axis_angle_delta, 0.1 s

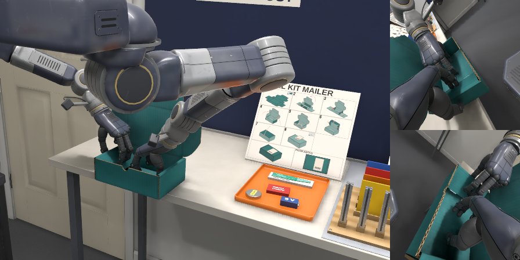R 427 -42 817, 4 0 -100, 11 99 1, 50, tips 15 21 123, 24 88 125, 6 83 125, -10 40 64, -21 39 58. L 431 86 850, 0 -1 -100, 1 100 -1, 38, tips 15 -23 124, 24 -75 125, 6 -77 125, -10 -40 60, -21 -40 54. Base. Camera -469 -616 1344, 85 41 -33, 45 -89 5

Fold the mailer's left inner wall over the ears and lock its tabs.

right position: -0.1 -0.8 -1.5; rotation: -0.99 0.10 0.11 1.7; gripper: 5.8; thumb: 0.0 -1.1 0.1; index: 0.0 -0.5 0.1; middle: 0.0 0.0 0.0; ring: 0.0 0.0 0.0; little: 0.0 0.0 0.0
left position: 0.1 0.1 -0.5; rotation: 1.00 0.01 0.00 9.0; gripper: 3.6; thumb: 0.0 -0.2 0.0; index: 0.0 0.1 0.0; middle: 0.0 0.1 0.0; ring: 0.0 0.0 0.6; little: 0.0 0.1 0.5
base: 0.0 0.0 0.0
